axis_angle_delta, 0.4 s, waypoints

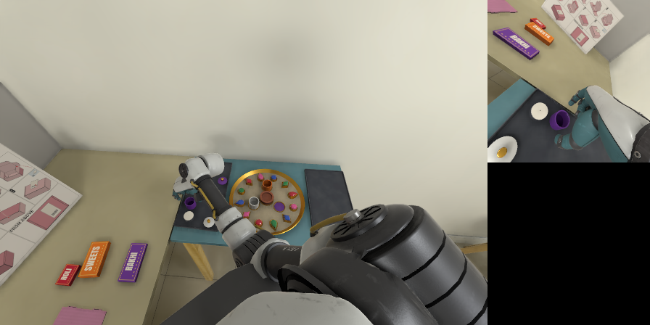R 515 -119 833, 0 0 -100, 65 76 0, 45, tips 15 6 124, 15 87 126, 7 43 75, -10 40 66, -21 39 60. Base. Head -36 50. Camera 54 -48 1547, 52 -37 -77, -58 -81 0

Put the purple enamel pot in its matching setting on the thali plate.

position: 0.0 0.0 -1.4; rotation: 0.89 -0.46 0.00 0.5; gripper: 3.5; thumb: 0.0 0.7 0.0; index: 0.0 -0.7 0.0; middle: 0.0 0.0 0.0; ring: 0.0 0.0 0.0; little: 0.0 0.0 0.0
base: 0.0 0.0 0.0
